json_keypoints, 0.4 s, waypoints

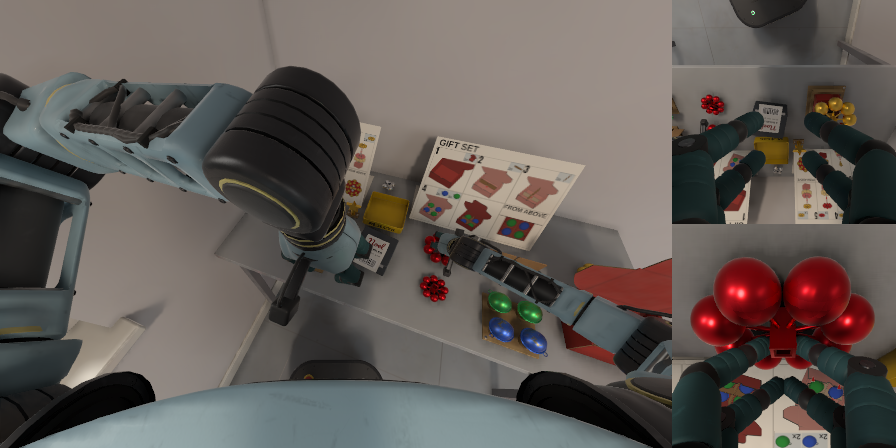R 519 -373 45, 61 -22 -76, 33 94 0, 13, tips 19 -15 130, 19 14 131, -19 6 127, -19 -6 127. L 275 9 402, 20 -7 -98, 36 93 0, 31, tips 18 23 131, 19 -24 131, -19 -24 131, -19 24 131. Base. Head 0 54. Camera 126 -2 699, 58 0 -81, 0 -100 0
{"right": {"points": [445.7, -346.4, 136.9, 513.2, -388.4, 45.5, 524.3, -357.1, 45.4], "thumb": [18.6, -15.2, 130.2], "index": [18.6, 14.2, 130.7], "middle": [-18.6, 5.6, 127.3], "ring": [-18.6, -5.5, 127.3]}, "left": {"points": [251.0, 17.5, 518.8, 283.9, 32.6, 401.6, 265.7, -14.9, 401.4], "thumb": [18.3, 23.5, 131.5], "index": [18.6, -23.7, 130.7], "middle": [-18.6, -23.6, 131.1], "ring": [-18.6, 23.7, 130.8]}, "base": [0.0, 0.0, 0.000], "head": [-0.001, 0.948]}

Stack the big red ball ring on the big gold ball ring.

{"right": {"points": [445.5, -346.3, 156.5, 515.4, -381.6, 65.0, 522.0, -362.7, 64.9], "thumb": [18.6, 3.0, 122.1], "index": [18.6, -13.4, 116.2], "middle": [-18.6, -12.3, 117.7], "ring": [-18.6, 12.4, 117.7]}, "left": {"points": [249.3, 17.5, 516.6, 281.8, 32.3, 399.3, 263.5, -15.1, 399.2], "index": [18.6, -23.8, 130.7], "middle": [-18.6, -23.2, 130.7], "ring": [-18.6, 22.9, 130.5]}, "base": [0.0, 0.2, 0.000]}
